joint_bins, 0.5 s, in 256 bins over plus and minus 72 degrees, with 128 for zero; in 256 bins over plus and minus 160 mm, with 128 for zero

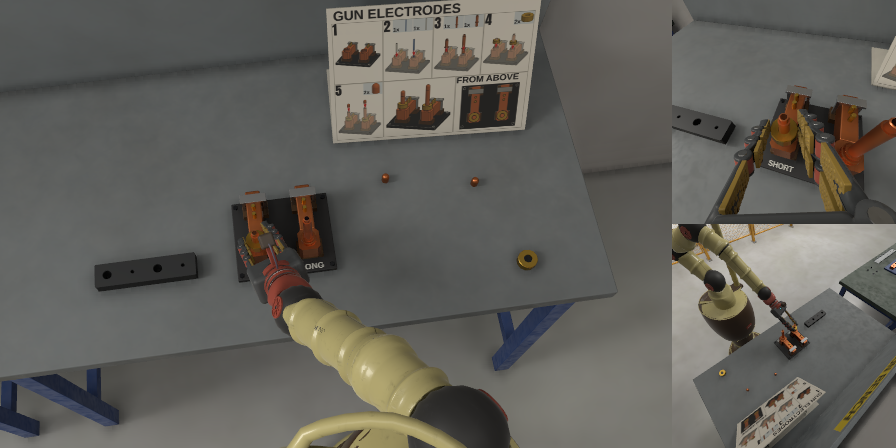R joints -14 -42 89 94 -130 14 -40, 569 84 121, 76 0 -65, 0 -100 0, 39. Torso joints 273. Camera 38 174 1428, 35 -17 -92, -44 -90 0

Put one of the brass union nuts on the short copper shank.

128 127 130 127 127 128 129 54 128
